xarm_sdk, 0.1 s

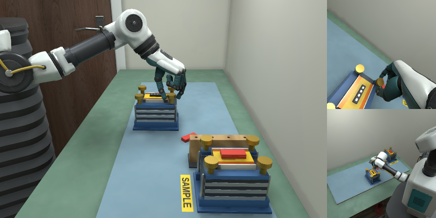R 474 -345 120, 0 -1 -100, 86 -51 0, 14, tips 13 27 124, 16 68 125, 7 44 65, -10 42 58, -22 41 53. Base. Camera 120 -961 398, 43 80 -41, 88 -47 -1
arm.set_servo_cartesian([474.4, -344.9, 120.3, 179.8, 0.2, 59.6])
arm.set_gripper_position(127)
arm.move_thumb(12.9, 26.6, 124.0)
arm.move_index(16.1, 67.6, 125.0)
arm.move_middle(6.9, 44.4, 64.9)
arm.move_ring(-9.7, 41.6, 58.4)
arm.move_little(-22.2, 41.4, 52.7)
base.move(0.0, 0.0, 0.0)

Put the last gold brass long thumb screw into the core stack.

arm.set_servo_cartesian([474.6, -345.0, 120.1, 179.8, 0.3, 59.6])
arm.set_gripper_position(89)
arm.move_thumb(-0.5, 31.3, 124.0)
arm.move_index(28.9, 62.9, 125.0)
arm.move_middle(6.9, 44.5, 66.1)
arm.move_ring(-9.8, 41.7, 59.6)
arm.move_little(-21.6, 41.0, 53.6)
base.move(-0.1, -0.1, 0.0)
